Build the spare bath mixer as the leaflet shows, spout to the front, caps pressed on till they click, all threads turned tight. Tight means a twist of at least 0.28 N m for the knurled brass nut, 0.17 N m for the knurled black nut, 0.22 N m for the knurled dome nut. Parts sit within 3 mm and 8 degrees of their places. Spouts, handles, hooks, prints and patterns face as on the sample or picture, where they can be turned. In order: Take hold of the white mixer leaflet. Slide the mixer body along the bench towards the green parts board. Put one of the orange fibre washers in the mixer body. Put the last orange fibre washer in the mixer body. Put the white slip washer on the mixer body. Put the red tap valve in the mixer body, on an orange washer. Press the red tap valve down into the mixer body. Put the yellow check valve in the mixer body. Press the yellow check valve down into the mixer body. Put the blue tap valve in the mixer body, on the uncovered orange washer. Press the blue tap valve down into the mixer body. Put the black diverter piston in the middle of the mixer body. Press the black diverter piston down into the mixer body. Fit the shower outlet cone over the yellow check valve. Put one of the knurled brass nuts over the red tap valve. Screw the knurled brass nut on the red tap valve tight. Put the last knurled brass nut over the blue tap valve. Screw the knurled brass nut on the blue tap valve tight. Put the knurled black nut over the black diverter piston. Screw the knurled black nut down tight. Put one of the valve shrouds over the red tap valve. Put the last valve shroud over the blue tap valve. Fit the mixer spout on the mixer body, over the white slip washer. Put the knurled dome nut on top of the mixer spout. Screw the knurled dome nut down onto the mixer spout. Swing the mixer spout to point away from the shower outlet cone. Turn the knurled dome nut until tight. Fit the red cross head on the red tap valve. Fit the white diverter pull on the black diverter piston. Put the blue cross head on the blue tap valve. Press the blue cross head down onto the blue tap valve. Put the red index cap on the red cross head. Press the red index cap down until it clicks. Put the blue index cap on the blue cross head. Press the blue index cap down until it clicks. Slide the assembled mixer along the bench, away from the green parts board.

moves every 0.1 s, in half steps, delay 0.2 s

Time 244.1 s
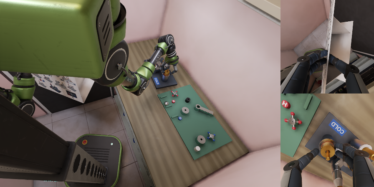C555 R562676422500600500412500548041t500470645i512528647m488528646e503637358 L369650401471596497536513592000t500507644i512494646m488493646e367651322

R554422453500498500500t500501500i500499500m500499500
R577454427t500505499i500495499m500496499
R592494411500496500500t500499501i500501501m500501501
R596528401498496499500t500499501m500501501
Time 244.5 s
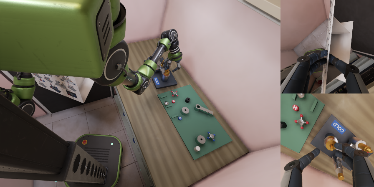C555 R566666419500600500412500548037t500473644i512526646m488527646e505636358 L369650401471596497536513592000t500507644i512494646m488493646e367651322

R594548397498496499500m500501501
R585560396498496499500i500501500
R578566396501496498500
R570572395501496498500
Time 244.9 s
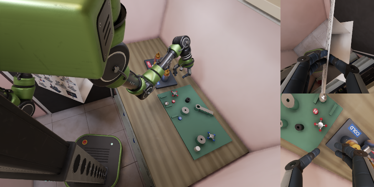C555 R582667404500600500411500546038t500472645i512527647m488527647e510637352 L369650401471596497536513592000t500507644i512494646m488493646e367651322

R565574399501496498500
R554570411
R541562426
R525548452500498497500
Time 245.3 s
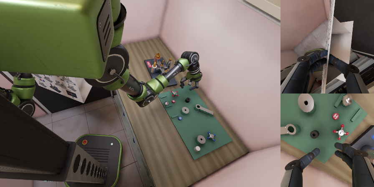C555 R595679388500600500410500544038t500472645i512527647m488527647e512640343 L369650401471596497536513592000t500507644i512494646m488493646e367651322

R513536472
R504520488
R499508494500500500500
hold
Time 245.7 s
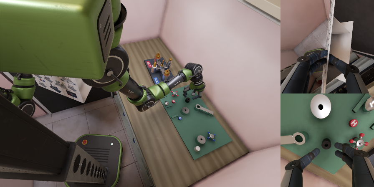C555 R601689378501600500410501543038t500472645i512527647m488527647e512641338 L369650401471596497536513592000t500507644i512494646m488493646e367651322

hold
hold
hold
hold
R500498500
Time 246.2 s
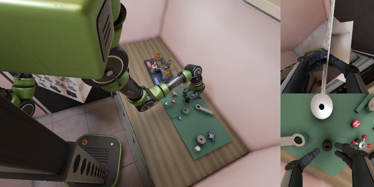C555 R601690377500600500410500543038t500472645i512527647m488527647e512641338 L369650401471596497536513592000t500507644i512494646m488493646e367651322

hold
hold
hold
hold
R500512497500498500500
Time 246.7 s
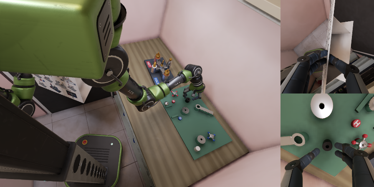C555 R601690378500600500410500543038t500472645i512527647m488527647e512641338 L369650401471596497536513592000t500507644i512494646m488493646e367651322

R502526497500496500500
R501536496502496501500
R500534497
R498524499
R498512499
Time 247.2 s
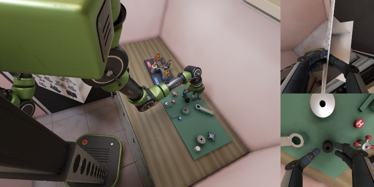C555 R601694378500600500409500541038t500472645i512527647m488527647e512641338 L369650401471596497536513592000t500507644i512494646m488493646e367651322

hold
Rt500504500i500495500m500495500
Rt500505500
Rt500505500i500495500m500495500
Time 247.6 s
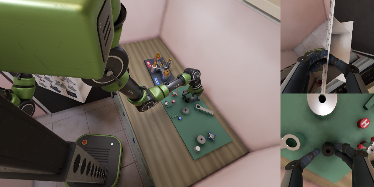C555 R601697378500600500409500541038t500472645i512527647m488527647e512641338 L369650401471596497536513592000t500507644i512494646m488493646e367651322

Rt500505500i500495500m500495500
Rt500505500i500495500m500495500
Rt500505500i500494500m500495500
Rt500499500i500500499m500495500
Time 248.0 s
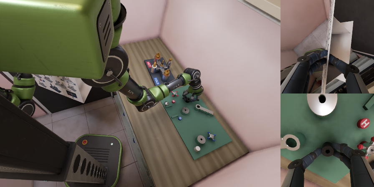C555 R601697378500600500409500541025t500478645i512521647m488520647e512641338 L369650401471596497536513592000t500507644i512494646m488493646e367651322

Rt500503499i500496499m500498499
Rt500510496i500492497m500494497
Rt500516494i500488496m500491496
Rt500513496i500490497m500492498
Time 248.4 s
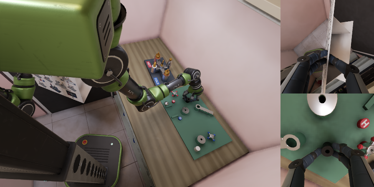C555 R601697378500600500409500541023t500479646i512520647m488517647e512641338 L369650401471596497536513592000t500507644i512494646m488493646e367651322

Rm500492498
Rt500511497
Rm500491497
hold
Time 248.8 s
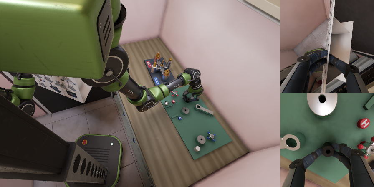C555 R601697378500600500409500541021t500481645i512520647m488518647e512641338 L369650401471596497536513592000t500507644i512494646m488493646e367651322

hold
R497468500
R494440508
R486418537500498500500
R474416567500496500500
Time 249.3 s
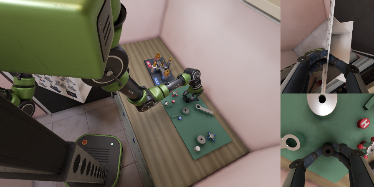C555 R601696378500600500409500541021t500481645i512520647m488517647e512641338 L369650401471596497536513592000t500507644i512494646m488493646e367651322

R461422595
R453428607500496500500
R447432612500496500500
R442436611502496501500
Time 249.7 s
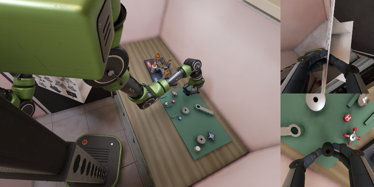C555 R598683387500600500408500540021t500481645i512520647m488517647e513639342 L369650401471596498536513592000t500507644i512494646m488493646e367651322

R438440610502496501500
R433444610502496501500
R427448608502496501500
R423452607502496501500
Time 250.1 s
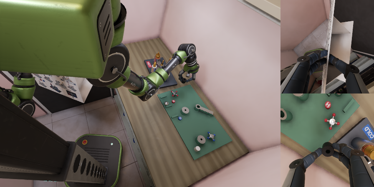C555 R588672408500600501407500537021t500481645i512520647m488517647e513635354 L369650401471596497536513592000t500507644i512494646m488493646e367651322

R417456605500496503500
R411460603500496503500
R406464600502496501500
R406472593502496501500
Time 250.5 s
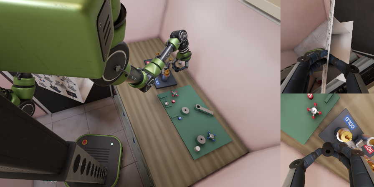C555 R577665424499600501407499536021t500481645i512520647m488517647e511631362 L369650401471596497536513592000t500507644i512494646m488493646e367651322

R418486576500496500500
R433496558
R459504532
R479502515502498501500
